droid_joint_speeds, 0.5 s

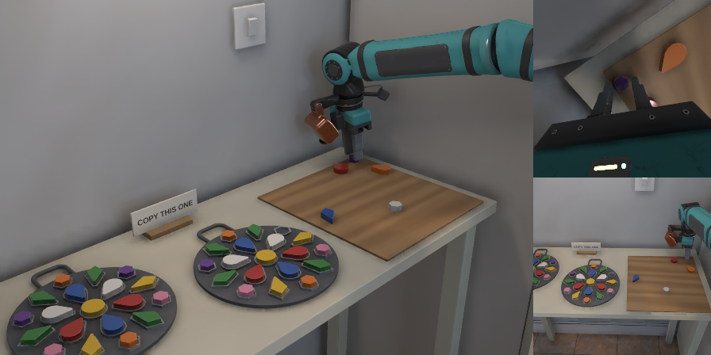R joints -2 18 86 -8 79 -68, 824 -4 30, -4 -13 -99, -95 31 0, 32. Camera -45 1062 597, 67 -61 -42, -68 -74 -2

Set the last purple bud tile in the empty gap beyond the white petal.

[0.00, 0.00, 0.00, 0.00, 0.00, 0.00, 1.00]
